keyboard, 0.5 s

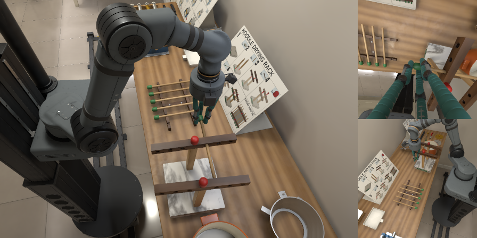R 99 671 477, 0 100 -5, 90 -2 -43, 23. Base. Camera 900, 3 82 58, 100 -3 0

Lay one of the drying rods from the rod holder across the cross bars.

> d2 s11 x23
